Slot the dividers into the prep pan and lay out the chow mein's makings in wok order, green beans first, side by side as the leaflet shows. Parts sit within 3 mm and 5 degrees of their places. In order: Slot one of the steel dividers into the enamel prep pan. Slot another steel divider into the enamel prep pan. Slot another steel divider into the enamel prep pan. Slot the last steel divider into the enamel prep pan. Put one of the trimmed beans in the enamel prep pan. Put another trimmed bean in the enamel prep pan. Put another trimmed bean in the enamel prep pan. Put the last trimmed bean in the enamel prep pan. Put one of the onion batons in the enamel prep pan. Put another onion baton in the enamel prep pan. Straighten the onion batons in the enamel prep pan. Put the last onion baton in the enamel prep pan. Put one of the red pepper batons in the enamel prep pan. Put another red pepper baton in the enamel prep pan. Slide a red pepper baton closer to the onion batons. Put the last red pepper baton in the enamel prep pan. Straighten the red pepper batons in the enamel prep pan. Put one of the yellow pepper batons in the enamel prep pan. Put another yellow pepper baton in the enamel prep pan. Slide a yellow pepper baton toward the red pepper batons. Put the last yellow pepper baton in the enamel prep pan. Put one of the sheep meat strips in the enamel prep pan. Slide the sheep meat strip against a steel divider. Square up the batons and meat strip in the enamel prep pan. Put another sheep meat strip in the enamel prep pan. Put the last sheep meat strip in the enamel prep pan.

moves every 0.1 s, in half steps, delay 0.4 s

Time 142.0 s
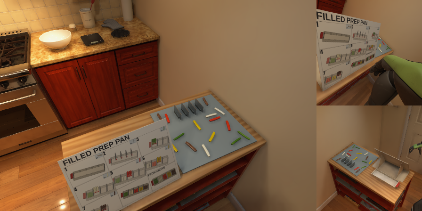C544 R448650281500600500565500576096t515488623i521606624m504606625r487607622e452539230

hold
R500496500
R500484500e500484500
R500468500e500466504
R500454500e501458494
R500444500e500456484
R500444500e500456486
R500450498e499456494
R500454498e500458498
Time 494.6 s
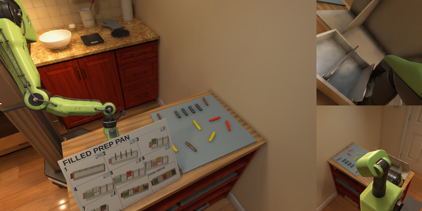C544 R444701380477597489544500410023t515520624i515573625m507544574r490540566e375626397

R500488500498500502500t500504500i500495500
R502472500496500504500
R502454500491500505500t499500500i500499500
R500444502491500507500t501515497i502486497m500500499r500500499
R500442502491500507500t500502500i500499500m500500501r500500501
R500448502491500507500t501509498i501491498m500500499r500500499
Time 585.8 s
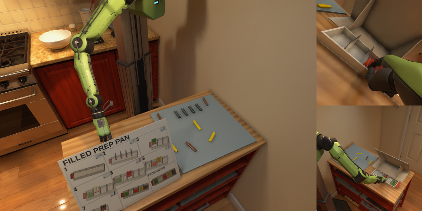C544 R431702397493599487544492411000t533578594i529611621m505540564r490538559e407602470

R500462500504498498500i499502499
R500458498506498501500
R500460500506498501500
R500476500
R500492500502500500500
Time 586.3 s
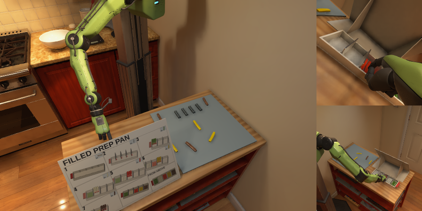C544 R431695397494599490545494411000t533578594i529609622m505540564r490538559e402594467

hold
hold
R498490500502498500500
R498482498504498502500
R498476498506500503500
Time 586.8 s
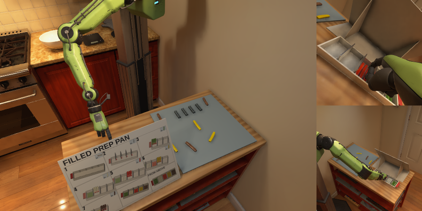C544 R431690397494600493545497411000t533578594i529610621m505540564r490538559e400587463

R500474498506500503500
R504482500504500500500
R506492503
R504498502
hold
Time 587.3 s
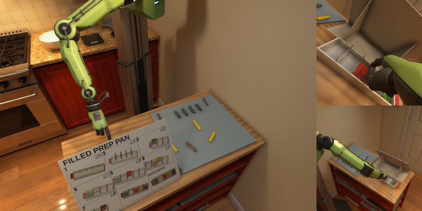C544 R430685397492600496546501411000t533578594i529610621m505540564r490538559e399580458

hold
hold
R498506498498500498500
R496514498496502496500
R496526498495502493500
R498538500493500493500
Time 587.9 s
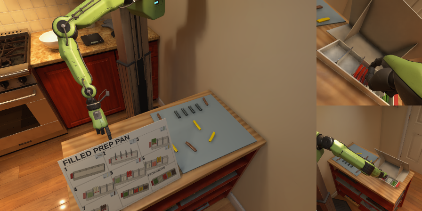C544 R431684397492600497546501411000t533578594i529610621m505540564r490538559e399578457

R502546502490500497500
R504550502492502501500
R504546500493502505500
R504538500495502506500
R504528500497502506500
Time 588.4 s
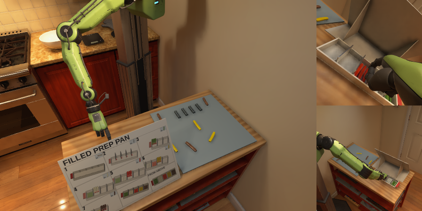C544 R430691396497600493545495411000t533578594i529610621m505540564r490538559e401591465

R502520500
hold
R500502500500500500500
hold
hold
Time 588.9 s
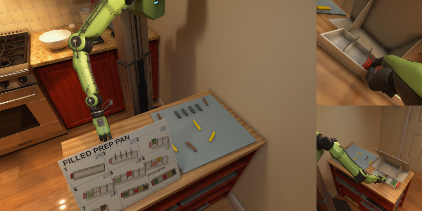C544 R431702397493599488544492410000t533578594i529610621m505540564r490538559e407602470

R500500504i501499501
R497500506i501498501
hold
R497500506
Ri500497501
hold
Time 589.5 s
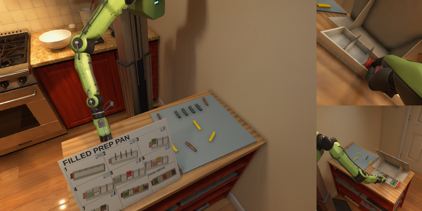C544 R431702397493599487544492410000t533578594i529611621m505540564r490538559e407603470

hold
Ri500496502
R498498504
R498494504502500500500
R498486504
R498480504504498500500
R500470502i500501499
R500462500504498498500i500502499
R500458500506498499500
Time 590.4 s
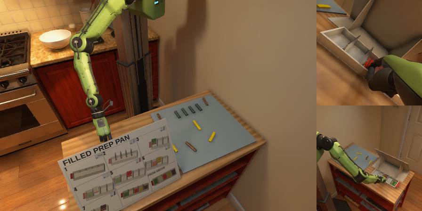C544 R431701397493599488544492410000t533578594i529608622m505540564r490538559e406601470

R500460500506498501500
R500474500
R500490502502500500500
R500498502
hold
